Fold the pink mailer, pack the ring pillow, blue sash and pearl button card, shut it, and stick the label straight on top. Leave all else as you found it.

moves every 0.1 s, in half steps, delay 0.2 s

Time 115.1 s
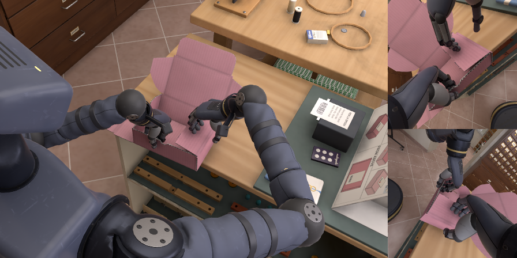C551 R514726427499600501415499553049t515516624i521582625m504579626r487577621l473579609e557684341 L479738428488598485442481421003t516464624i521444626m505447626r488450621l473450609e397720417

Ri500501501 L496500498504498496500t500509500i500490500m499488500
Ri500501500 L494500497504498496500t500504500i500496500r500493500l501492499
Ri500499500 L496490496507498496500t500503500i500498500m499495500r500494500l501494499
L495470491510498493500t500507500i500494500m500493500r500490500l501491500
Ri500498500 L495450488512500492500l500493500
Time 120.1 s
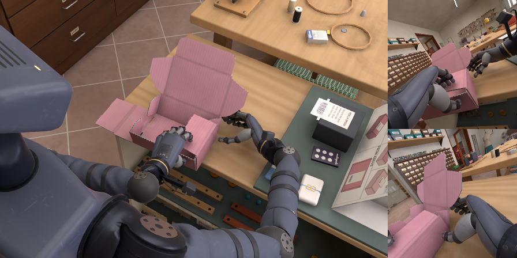C551 R528739444412542523518484597061t515509624i521584626m504585625r487585621l473587609e546705336 L500731417531581550481557420047t515484624i521422626m504423625r487422622l472420609e407728400

hold
hold
R493500490 L503504506
R487500477 L505504509
R484500471 L507502510r501503500
R484500471 L505500512r501501500
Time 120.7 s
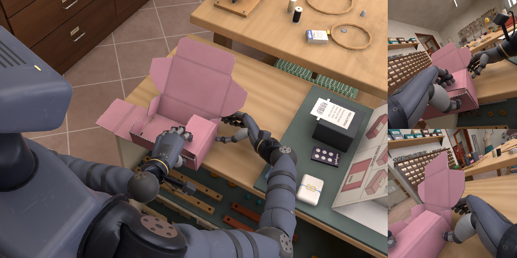C551 R526739443412542523518484597061t515509624i521585625m504585625r487585621l473587609e546706335 L500731417531581550481557420047t515484624i521422626m504422626r487423621l472420609e407728400

R483502472 L505502512
R484500474i499497500 L504502513t501498500r500499500
R487500485i499496500 L504502510
R490500498 L501502507496500501500r499498500
R494502503i500496500 L501506510476498506500t501497500e510498502
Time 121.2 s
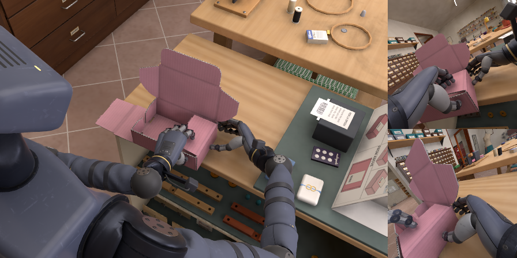C551 R522739436412542523518484597062t515509624i521587625m504585625r487585621l473587609e547707325 L502731419531581549480556419048t515486624i521422626m504422626r488424621l472420609e407727401

R497502503500500500500i501496500 L502512514454498509500r500498500e518496499
Ri501496500 L504518516444502513500e520496498
L505524514444506513500m500499500r500499500e516496499
Ri500496500 L506528513449514506500
Ri500496500 L507532510456522499500
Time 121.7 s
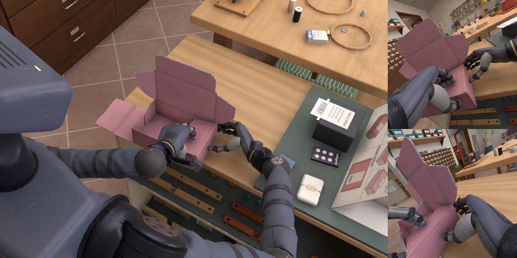C551 R521739435412542524518484597062t515509624i521586625m504585625r487585621l473587609e547707325 L502734421525594524478530407047t515485624i521422625m504423625r488422621l472420609e411727401

L507528505472520496500t500497500
Ri500496500 L511518498489516494500
R499500499 L516510494502526493500i500501500
L516504491506538495500t501496500
Rt501502500 L516504491501540499500t500495500
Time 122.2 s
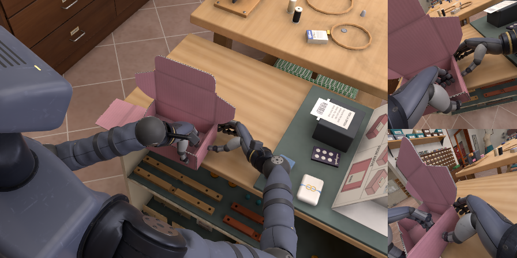C551 R521739436412542523518484597062t515508624i521585625m504585625r487585621l473587609e547707325 L504740422525596490463499407049t515486624i521422625m504422625r487422621l472420609e409727402

Rt502503500 L516504494497532500500i502501500
Rt503505500 L513504494496520501500t498494499
Rt504507501 L510506491497510500500t498496500i505499501r500501500l500501500
Rt505508501 Lt498493499i504502501m500502500r500505500l500505500
Rt505509501i501499501 Lt499488498i504504500m500503499
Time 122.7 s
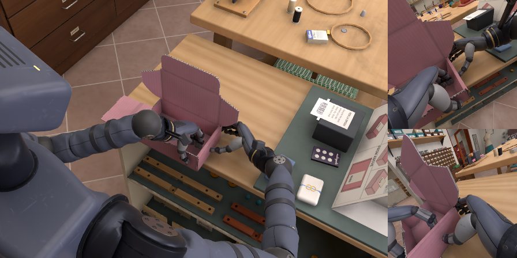C551 R522738435412542523518484597065t512504624i521584625m504585625r487585621l473587609e548707325 L506740421522596485441501420050t517487625i517422625m504422625r487422621l472420609e405725408

Rt506510501 Lt499484498i504506500m500504499
Rt505507501i500497500r500498500l500498500 Lt499486498
Rt503510501i500495500m500498500r500493500l500493500 Lt499488499i504505500m500501500
Rt503516500i500491499m500496499 L509504489503506497500t498491499i504504500
Rt504524498i500488499m500494499 L509502489509506495500t498493499i504503500m500499500
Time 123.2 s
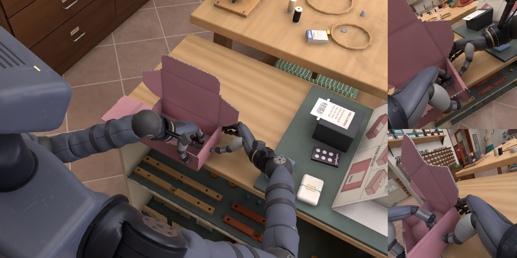C551 R522738435412543523517484597065t512505624i521584626m504585625r487584621l473586609e548707325 L506740421523596485441501419047t517486625i517422625m504425625r487426621l472425609e405725408

L509500489510506493500t498495499i504502500
Rt503522499i500489499 L509498489510504491500t498496499i504501500m500499500
Rt504516499i500491499m500499500r500499500l500499500 L509498489510504491500t498497500
Rt504512500i500493500m500501500 L509498489510506491500m500499500
Rt504509500i500495500 L508498490507506493500t499496500
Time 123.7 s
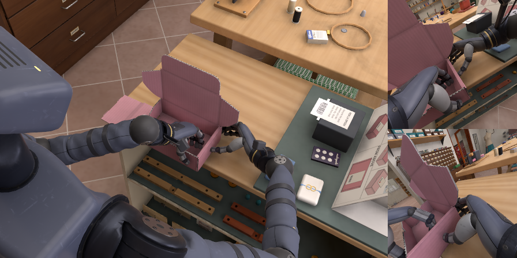C551 R522738435412543522517484597060t512506624i521583625m504580625r487578621l473580609e548707325 L506740421526596492441509420047t516486624i517422625m504424625r487426621l472425609e403726406

Rt504508500i500496500m500502500 L509498492t499495500i504501501e497498506
Rt504506501i500496500 Lt499494500
Rt504505501i500497500
Rm500501501
Rt503504501i500498500
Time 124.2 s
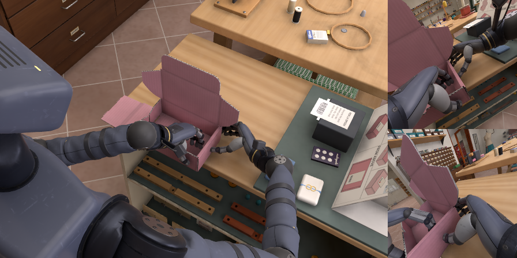C551 R522738435412543522517484597062t512505624i521584625m504582625r487578621l473579609e548707325 L506739421529596497441515421048t516486624i517423625m504423625r487426621l472425609e401726406

Lt499496499i504500500
Rt504506501i500497500 L509498489506504495500i504499500
Rt504510500i500495499m500499499 L510496488512504492500t499497499
Rt504514500i500493500m500498500 L512496486513504491500t499495500i504500501
Rt504516500i500493500 L512494486510504491500t500493500i504501500
Rt504514500i500494500m500499500 L512496486507506493500t500491499i504501500m501501500
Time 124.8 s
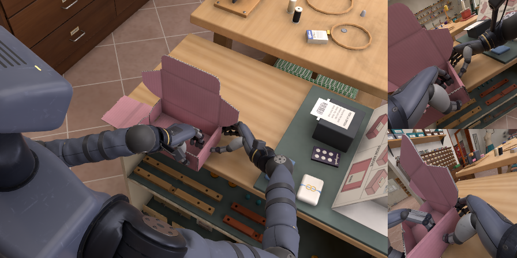C551 R522738435412543522517484597063t511505624i521583625m504582625r487578621l473579609e548707325 L506739420532595502442521422048t515487624i517424625m504423625r487426621l472425609e400727405

Rt504511501i500495500 Lt500492499
Rt504508501i500496500m500501500
Rt505507501i500497500 Lt500494500
Rt505506500 L510500493i504500501
Lt500495500m500499500
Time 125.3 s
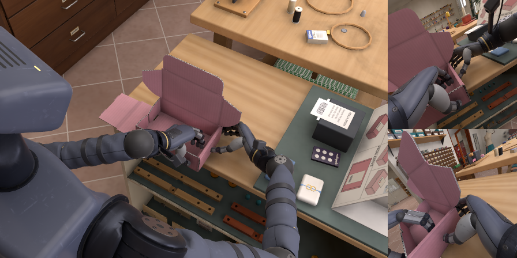C551 R523738435412543522517484597062t511505624i521583626m504581625r487578621l473579609e548706325 L506739420534594506442526423047t515486624i517423624m504424625r487426621l472425609e399728404

Rt505508501 L510500493499502499500t500495500
Rt505507501 L503502497493492498500
Rt504506501 L496504501487482501500t500496500
Ri500497500m500501500 L491506505486478502500
L490510509483476505500i502499500
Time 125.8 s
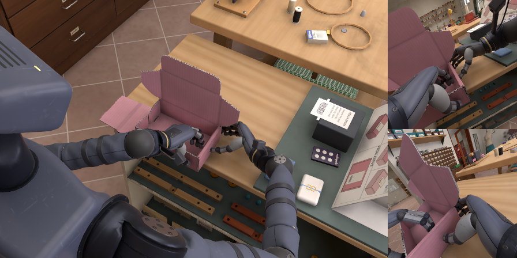C551 R522738435412543522517484597062t511505624i521583626m504582625r487578621l473579609e548707325 L506739420534594504447523419048t515486624i519424625m504423625r487426621l472425609e400728403

R493508501t503504500i500497500e500500497 L494516511471476513500t501497500
R496510501t503505500i500496500 L498520510461480519500t500498500
Rt502505500m500499500 L508516503468494518500
R497506500 L514510498481510512500t500497500
Rt500504500m500500499 L519506491496528504500t501493499i501502500m500501500e503488524
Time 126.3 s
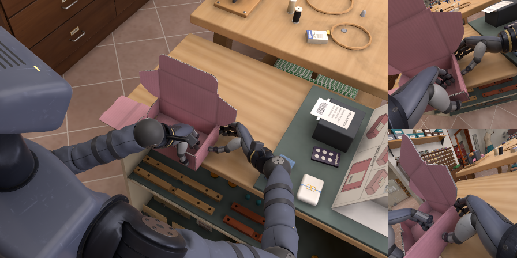C551 R521739435412542523518484597062t515507624i522584626m504582625r487578621l473579609e548707325 L504742421524596486463496407048t515486624i521422625m504423625r487427621l472425609e408728399

Rt500503500i499497500m500501500 L522506488504544496500t501490499i502503500
L522504485510554491500t501488499i503504500m500502500
L521500484510554488500
Rt502504501 L515500487506536492500t499490499
L510498493503516494500t500492499r500501500l500501500
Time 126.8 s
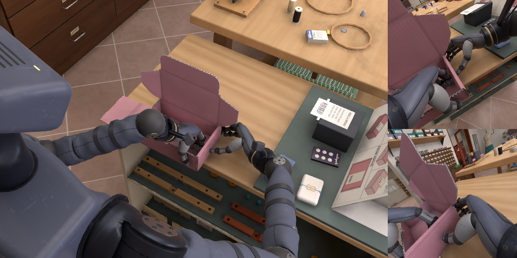C551 R522739435412542523518484597063t513505624i521584626m504583625r487578621l473579609e548706325 L507742420519596481436497423047t516485624i518422625m504424625r487427621l472425609e407726405

Rt503506501 Lt499494499i503501500
Rt503509501i500496500m500499500 Lt499495500i503500501
Rt503514500i500494499m500498499 Lt499495500m500499501
Rt503517500i500492500m500497500 Lt499496500i503499501
Lm500499500
Rt503514500i500494500m500499500 L508502490t499497500
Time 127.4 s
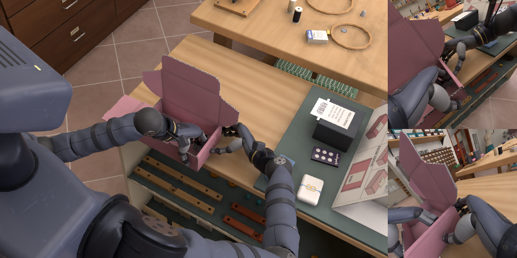C551 R522739435412542522517484597063t512504624i521583625m504582625r487578621l473579609e548706325 L507742420519596481429500430047t517486625i518425625m504424625r487427621l472425609e405725407

Rt503511500i500495499m500501500 L508504490
Rt503509500i500496499 L508508490i503498500
Rt503507500 L506510492
Ri500497500m500501500 L495508491
Rt503506500 L483506494e478496517
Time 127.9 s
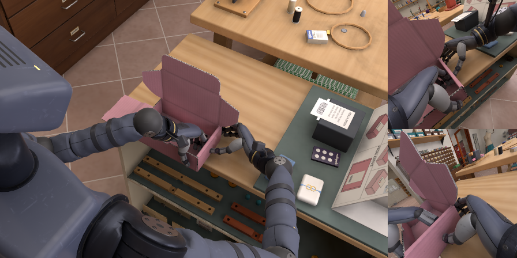C551 R522740435412543522517484597063t512505624i520584625m504581625r487578621l473579609e548706325 L507743420520596481429501430048t517487625i518425625m504424625r487427621l472425609e405725407

R490502504m500501500 L476502498t499496499e469490531
Rt502505501i500498500 L473500500i502501500r500501500l500501500e471490524
Rt501504501i500498500r500499500l499499500 L482500501
Ri500502500m500502500r500502500l499500500 L493494501t499500500m500499500r500494500l500494500
Rt500502500r500508500l500508500 L500464500t499502500i500499500
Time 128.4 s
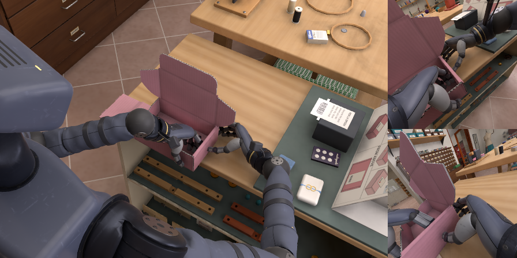C551 R521740435412542523518484597059t515508624i521582625m504582625r487578621l473579609e547707325 L502743420520596481428501431044t516483624i521423625m504424625r488428621l472426609e399724411

Rm500502500 L500434500
Rt500499500i500502500 L503424500500498503500e531476531
Rt500499500m500501500 L508432503501492504500e538462544
L525454512508478512500e559462532
L539478522515464519500
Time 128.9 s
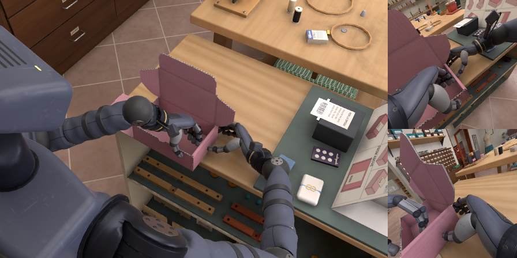C551 R521740435412542523518484597060t515509625i521584625m504584625r487585621l473587609e547707325 L503728420519596482430500429047t515484624i521422625m504423625r487422621l472420609e404719418

L547490522517458522500
L546492520517460522500e592458497
L526494514511474515500e557466503
L507498507504490504500e518486502
L499500501
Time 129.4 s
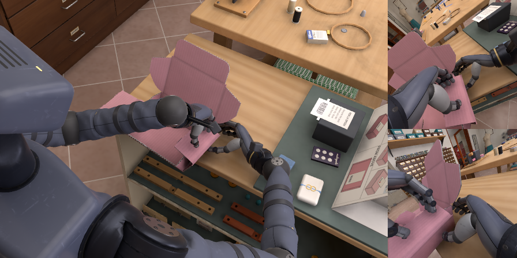C551 R521740435412542523518484597062t515508625i521585625m504585625r487585621l473587609e547707325 L512725426506600498454501411047t515484624i521422625m504423625r487422621l472420609e423711418

hold
hold
hold
hold
L499500499
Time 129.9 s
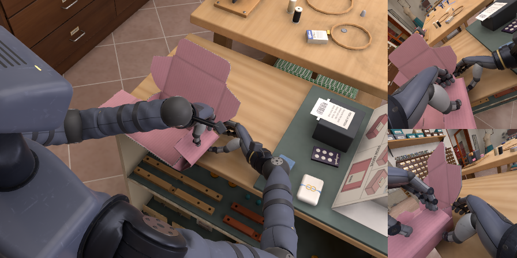C551 R521740435412542523518484597061t515508625i521585625m504585625r487585621l473587609e547707325 L512725426505600499456501410047t515484624i521422625m504423625r487422621l472420609e426709418

hold
hold
hold
L479486489504502496500
L457476480513504491500
L438486470523506481500
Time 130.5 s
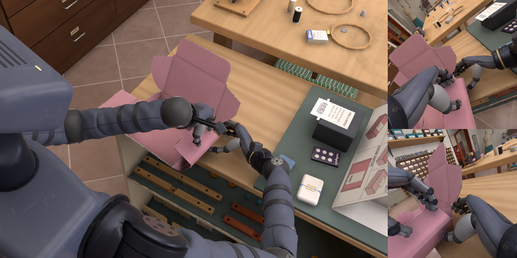C551 R521740435412542523518484597062t515508625i521585625m504585625r487585621l473587609e547707325 L512724426506600499456502410047t515484624i521422625m504423625r487422621l472420609e424710419

L427502464532510473500
L421512458538512471500e389532506
L423516457540510469500e391524502
L437522460542500469500e411524489
L453528467545490469500
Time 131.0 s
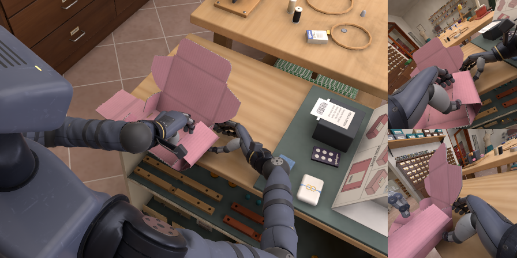C551 R521740435412542523518484597062t515508625i521585625m504585625r487585621l473587609e547707325 L494723417528593525453536419047t515484624i521422625m504423625r487422621l472420609e400718420

L469536472548478470500
L481538479548472472500e489544432
R496498496500496492500 L497524494532482482500e499532449
R489496491501494483500 L511510512e505508485
R486494488502492479500 L517502522501498499500e510496505
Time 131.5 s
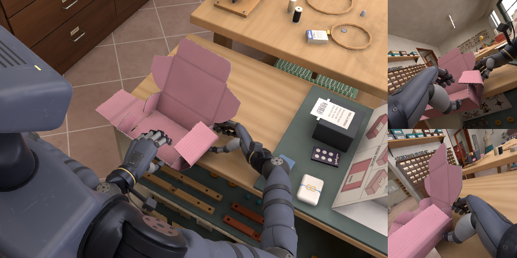C551 R521740435413543523518484597061t515508625i521585625m504585625r487585621l473587609e548707325 L485730412542564564479575438047t515484624i521422625m504423625r487422621l472420609e391726409

R484494488502490479500i501499500 L519500523t500499501
R486494488501490477500 L519500523t501499501
R486496488501494480500 L519500523
R488498492500506497500i500498500 L511500515
R487502495499518514500 L504502507496502501500
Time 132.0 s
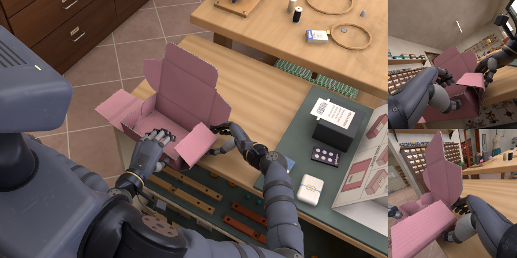C551 R518739432420557518508480598062t515509625i521586625m504585625r487585621l473587609e551702323 L489730417542562566481577439047t514485624i521422625m504423625r487422621l472420609e393725410

R487502495500524521500i500497501 L504504510473504512500t501499500
R487502495500526521500 L508506517449508522500e504490516
R487504498500526521500i501496501 L510508520439510528500e510486523
R489504499500524521500t501500500 L509508519441510527500e515486519
R492504500502514514500t502500500i500496500 L505504509463508515500e511492512
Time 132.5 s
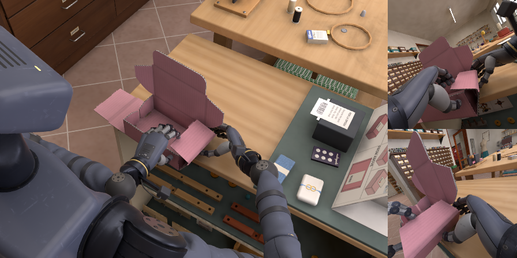C551 R515739431419550530524481595062t514509624i521587626m504585625r487585621l473587609e551705316 L491731420538577550473562426047t515484625i521422625m504423625r487422621l472420609e394724412

Lt502498500e504498504
R493500501500502503500t504501500i499496499
Rt504502500 L503502497500500500500i500501501m501500501
R496500501t505502500
Rt506503500 L503502497501500499500
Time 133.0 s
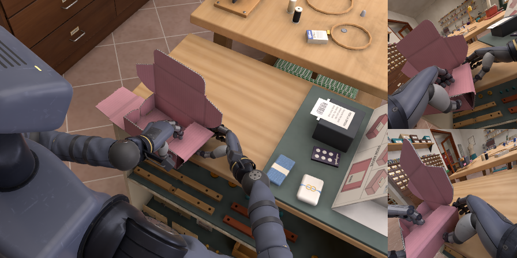C551 R514739431419542540537484592063t512507624i521585626m504585625r487585621l473587609e548708312 L492733421529592525463535414048t515485625i521422625m503422625r487422621l472420609e396722415

Rt506503501 L500500494517494492500
R494500500t507503501 L499498490536488486500t501497499
Rt507504501 L498494489545486481500
R494498500 L498494489545488481500t502496499
R492498500501506501500 L499496493529492487500t503496500m501502499e505502493
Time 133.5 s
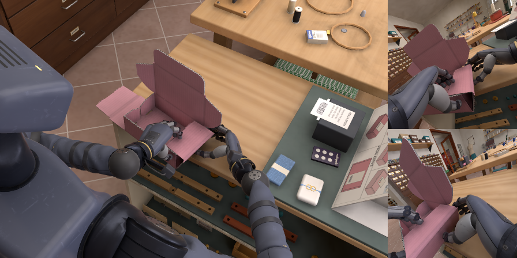C551 R514739431419542540537484592062t513508624i521585625m504585625r487585621l473587609e548708312 L492732421532587538469547417049t514486625i521422626m504421626r487422621l472420609e396724413

R492500500500512503500t504501500 Lm500501499
R493502498500516503500i500495500 L501500499t504496500
R490502498501516504500t503500500 L501500499m499500500
R489502497501516504500t502499500 Lt505496500
R490502498501516504500t502498500i500494500
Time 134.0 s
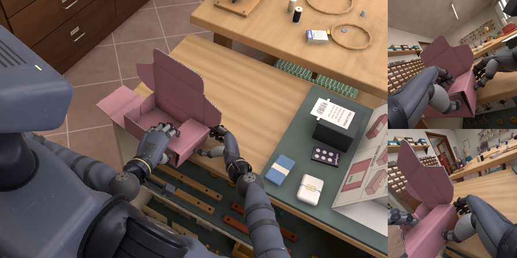C551 R513739432421541546544484589059t517511625i521586625m504585625r487585621l473587609e548708311 L491731420536574556478565427047t513485624i521423626m505423625r487422621l472420609e396725411

Rt501498500
Lt506496501
Rt501499500
Rt501499500i500493500
Rt501499500i500493501 Lt506495500
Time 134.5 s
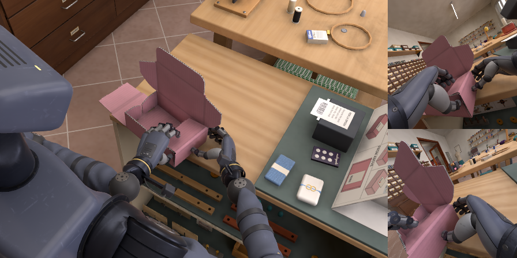C551 R512739431425539554552484584061t517509624i521586625m504585625r487585621l473587609e547709308 L491731420536575556478565427047t514485624i521423626m504422625r487422621l472420609e396725411

Rt500499500 L501500501497498500500
L501502507477488505500t506494500
Rt500499500i501492500 L501506513456476508500
L501514516444474510500t505494499
R496502501500500500500t500499500 L499522517442478507500e536506478
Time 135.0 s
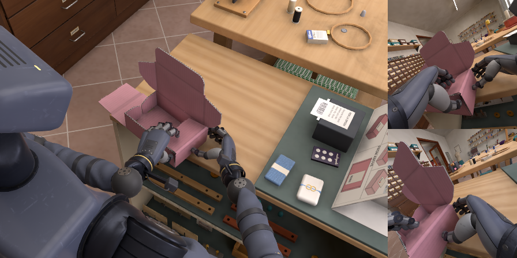C551 R512739432426539554553484584061t516509624i521586626m504585625r487585621l473587609e547709308 L491732421529585545483551416047t515484625i521423626m504422625r487422621l472420609e400726407

Ri500492499 L502530517443494503500
L504536516449512501500
R497502500 L508534512459532500500t504495500i500500499
Ri499493499 L515528508469546499500
R497504500t500501500 L518520502477552499500
